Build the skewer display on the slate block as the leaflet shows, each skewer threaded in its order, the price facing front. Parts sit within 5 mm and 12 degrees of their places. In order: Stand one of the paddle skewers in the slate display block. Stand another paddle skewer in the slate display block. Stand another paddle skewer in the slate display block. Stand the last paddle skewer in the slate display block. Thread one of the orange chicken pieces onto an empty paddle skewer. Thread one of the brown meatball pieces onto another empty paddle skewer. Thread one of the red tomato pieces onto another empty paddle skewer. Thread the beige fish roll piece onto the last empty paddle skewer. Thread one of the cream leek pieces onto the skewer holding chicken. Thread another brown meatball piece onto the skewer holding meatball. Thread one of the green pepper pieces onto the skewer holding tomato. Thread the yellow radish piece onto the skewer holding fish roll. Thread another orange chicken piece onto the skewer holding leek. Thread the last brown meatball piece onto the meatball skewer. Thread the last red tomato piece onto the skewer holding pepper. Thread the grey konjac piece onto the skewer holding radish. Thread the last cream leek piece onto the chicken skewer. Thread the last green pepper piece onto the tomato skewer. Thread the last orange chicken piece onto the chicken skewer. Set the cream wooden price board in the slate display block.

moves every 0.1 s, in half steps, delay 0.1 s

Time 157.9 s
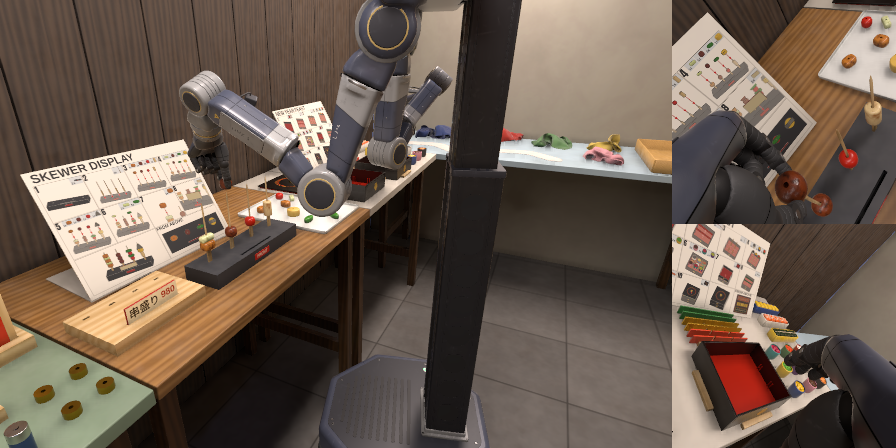C523 R562558625491594533476466591096t515488623i521606624m504606625r487607622l472604602e535564540 L430569484519598502553491416013t515474624i515436625m507455563r490458556l478458551e492559439

L501512499
L501514499
L501516499
L503516497
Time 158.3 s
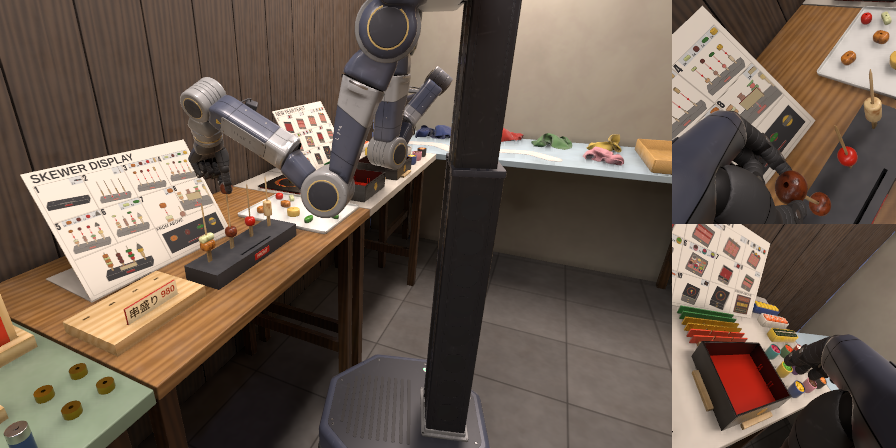C523 R562558625491594533476466591096t515488623i521606624m504606625r487607622l472604602e535564540 L430572484519598502553491416013t515474624i515436625m507455563r490458556l478458551e494560439

L503520497
L501526499
L501540499
L500552500
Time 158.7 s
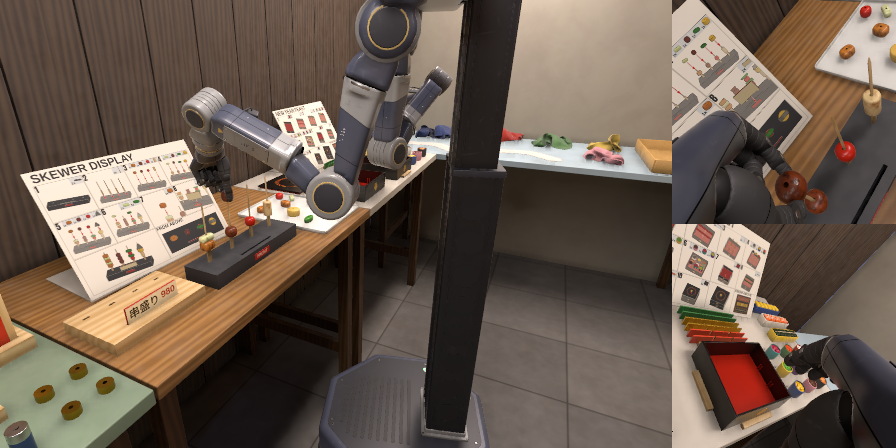C523 R562558625491594533476466591096t515488623i521606624m504606625r487607622l472604602e535564540 L431579484519598502553491416013t515474624i515436625m507455563r490458556l478458551e497561439

L500556500
L501554499
L501544499
L503532497t500490498i501508498r500499500
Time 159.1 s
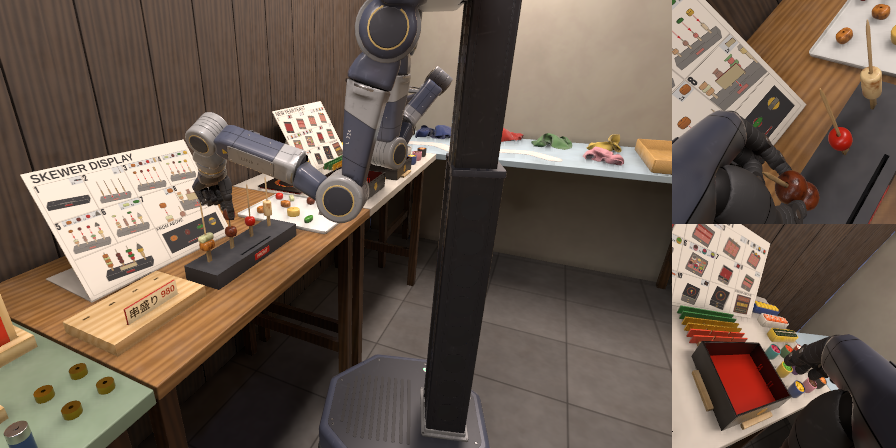C523 R562558625491594533476466591096t515488623i521606624m504606625r487607622l472604602e535564540 L430590484520598502553491416013t515474624i515436625m507455563r490458556l478458551e501562438

L501516499t500497499i500503499
Lt500501500i500499500r500501500
L501500499t500502500i500498500r500501500
Lt500503500i500497500
